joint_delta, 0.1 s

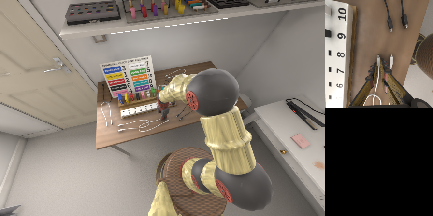R joints -25 -2 49 101 0 32 -93, 430 189 20, -1 0 -100, -88 -48 1, 8. Torso joints 131. Base. Camera 43 194 826, 51 0 -86, 1 -100 0

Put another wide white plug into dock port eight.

R498495496502500507502492
